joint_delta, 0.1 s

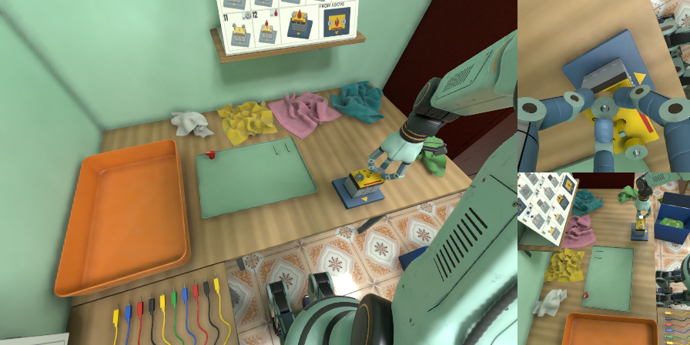R joints 35 12 113 8 47 -166, 337 -240 115, 0 0 -100, -59 81 0, 21, tips 0 -18 146, 16 9 147, -16 9 146. Torso joints 196. Base. Camera 47 197 633, 55 -10 -83, -18 -98 0

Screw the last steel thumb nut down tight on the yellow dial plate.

R500501500501499678484t500503499i494497498m504498498 B500500500
